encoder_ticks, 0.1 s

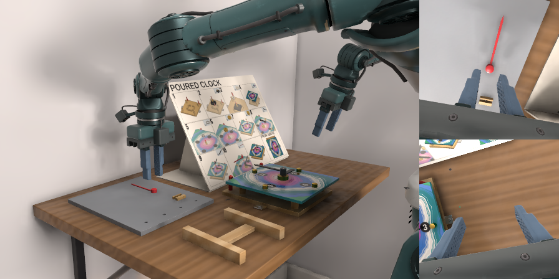R joints 76 65 -101 135 -130 73 74, 366 -229 133, 32 0 -95, 6 -100 2, 76. L joints 73 26 -92 57 -98 74 36, 577 212 61, 0 0 -100, 7 -100 0, 27. Torso joints 484. Base. Camera -147 773 354, 67 -71 -23, -72 -69 0
2912,2788,904,3582,570,2880,2889,76,2879,2349,1003,2701,935,2890,2458,27,484,0,0,2048

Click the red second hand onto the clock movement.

2911,2789,904,3582,570,2879,2889,76,2870,2344,1000,2692,928,2878,2452,27,484,0,0,2048
